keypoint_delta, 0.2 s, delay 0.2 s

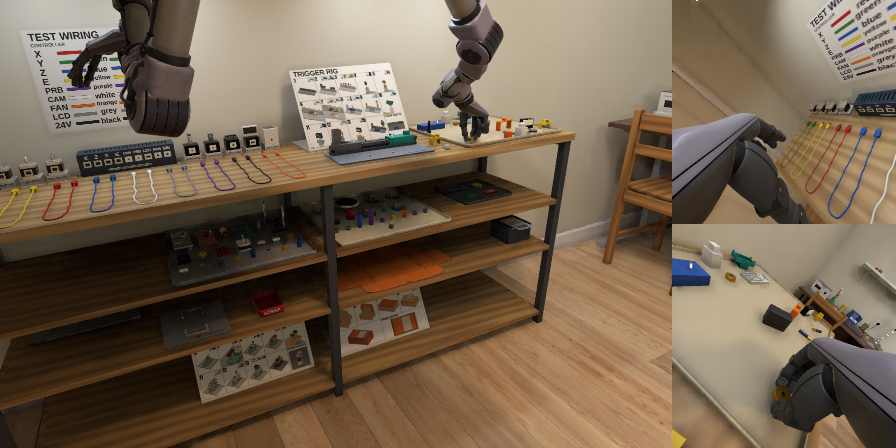R 456 363 1575, -1 100 0, 83 1 56, 18, tips 15 32 124, 22 64 125, 5 64 125, -11 40 62, -27 38 56. L -538 96 1089, -25 97 -4, 97 25 -6, 96, tips 15 12 123, 26 -105 124, 5 -106 125, -16 -106 122, -40 -102 103. Base. Camera 1236, -2 39 92, 100 5 0

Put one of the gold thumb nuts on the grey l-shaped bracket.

R468476480515501504486501494t502519493i499490497m500489496r500501496l500500497 L501500500 B500500500
